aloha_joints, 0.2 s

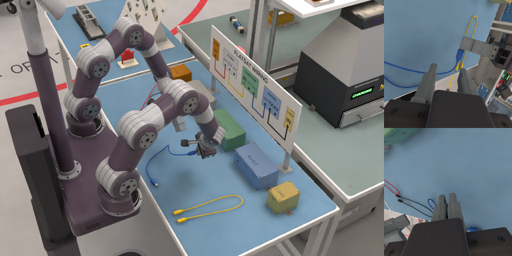R joints -13 30 32 93 68 33 -42, 446 13 121, 5 52 -85, -9 -85 -53, 7. L joints 13 24 30 103 59 51 -62, 408 116 172, 2 -68 -73, 0 -73 68, 39. Torso joints 790. Base. Camera -144 -1071 1349, 34 66 -67, 90 -44 1
[0.227, 0.417, 0.531, 1.795, 1.032, 0.898, -1.088, 0.41, -0.224, 0.532, 0.556, 1.619, 1.179, 0.572, -0.736, 0.07, 0.790, 0.000, 0.000, 0.000]

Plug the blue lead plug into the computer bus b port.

[0.187, 0.435, 0.564, 1.784, 1.121, 0.892, -1.142, 0.43, -0.197, 0.583, 0.622, 1.507, 1.317, 0.770, -0.959, 0.00, 0.790, 0.000, 0.000, 0.000]
